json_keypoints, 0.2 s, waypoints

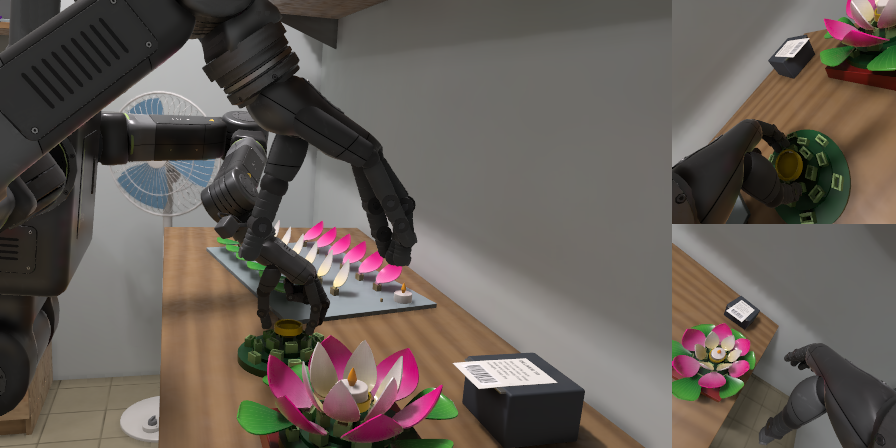R 329 -462 302, 0 0 -100, 100 0 0, 96, tips 15 -12 123, 21 106 124, 4 106 125, -13 107 122, -28 104 102. L 392 -20 62, 0 0 -100, -95 31 0, 55, tips 15 -12 124, 24 -82 126, 6 -82 125, -10 -40 66, -22 -39 59. Base. Camera 209 -942 425, 26 94 -21, 97 -25 6
{"right": {"points": [329.1, -462.2, 422.4, 270.9, -462.2, 302.5, 386.9, -462.2, 302.3], "thumb": [15.0, -12.0, 123.1], "index": [21.1, 105.6, 124.2], "middle": [3.9, 106.3, 125.3], "ring": [-12.5, 106.7, 121.6], "little": [-28.1, 104.4, 102.2]}, "left": {"points": [391.9, -20.0, 182.0, 356.1, -8.7, 62.0, 427.3, -32.0, 61.9], "thumb": [15.1, -11.7, 124.4], "index": [24.2, -81.6, 125.6], "middle": [5.9, -81.6, 125.0], "ring": [-9.8, -39.8, 65.9], "little": [-21.5, -38.9, 59.3]}, "base": [0.0, 0.0, 0.000]}

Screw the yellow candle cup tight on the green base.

{"right": {"points": [329.0, -462.6, 422.1, 270.8, -462.7, 302.2, 386.8, -462.7, 302.0]}, "left": {"points": [391.6, -20.7, 182.2, 354.6, -23.7, 62.1, 429.2, -17.1, 62.3], "thumb": [15.2, -12.3, 124.4], "index": [23.7, -81.1, 125.6], "middle": [5.8, -82.4, 125.0], "ring": [-9.8, -39.7, 65.8], "little": [-21.1, -39.4, 59.0]}}
